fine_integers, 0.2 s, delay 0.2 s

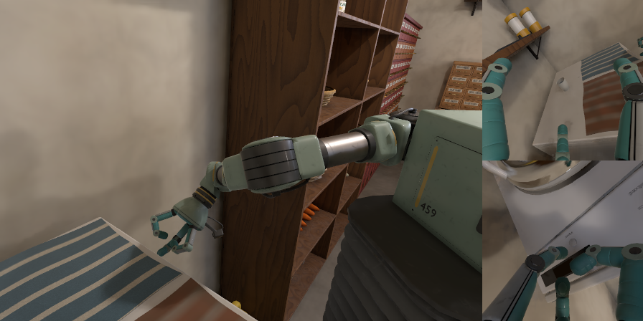R 603 -243 780, 64 43 -63, 27 64 72, 9, tips 0 0 146, 16 10 109, -17 9 108. L 460 303 1092, 83 -55 -7, -56 -83 -5, 142, tips 0 82 147, 71 -41 147, -71 -41 147. Camera 537 334 1274, -18 -90 -39, -98 17 6
60344,-24325,78047,7074,23318,8958,937,0,-4,14649,1640,957,10876,-1653,943,10845,45962,30337,109218,19623,-6441,18538,14210,0,8202,14656,7109,-4107,14652,-7110,-4105,14652

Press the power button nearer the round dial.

60515,-24135,77771,6837,23344,8918,980,0,10,14680,1653,957,10868,-1633,925,10850,45947,30329,109229,19617,-6459,18558,14210,0,8202,14656,7109,-4107,14652,-7110,-4105,14652
